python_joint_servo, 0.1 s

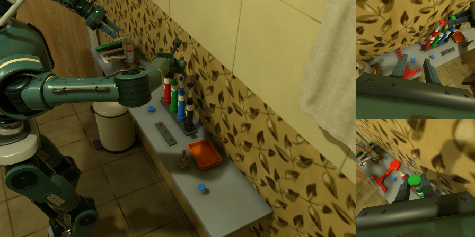R joints 103 40 -118 95 -83 20 3, 591 -85 226, 49 59 -64, 76 -65 -1, 26. L joints 105 75 -105 131 -110 41 31, 460 192 285, 62 -45 -64, -59 -81 0, 40. Torso joints 457. Camera 48 -1097 1003, 36 65 -67, 88 -48 0
right.servo_j([1.793, 0.701, -2.055, 1.656, -1.449, 0.344, 0.050])
right.gripper.move(0.026)
left.servo_j([1.833, 1.310, -1.831, 2.295, -1.928, 0.717, 0.539])
left.gripper.move(0.040)
torso.move(0.457)

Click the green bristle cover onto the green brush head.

right.servo_j([1.787, 0.700, -2.057, 1.654, -1.454, 0.338, 0.051])
right.gripper.move(0.000)
left.servo_j([1.832, 1.310, -1.831, 2.295, -1.928, 0.716, 0.539])
